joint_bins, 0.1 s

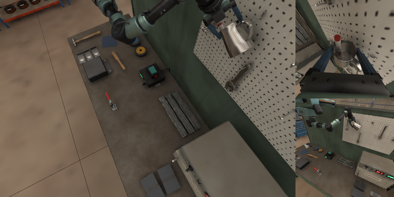R joints 7 88 -49 78 76 -86 87, 563 337 761, 30 61 -73, 27 68 68, 73. Torso joints 980. Camera 862 -130 1200, -40 13 -91, 45 89 -7

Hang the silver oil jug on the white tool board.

128 128 128 128 128 128 128 255 128
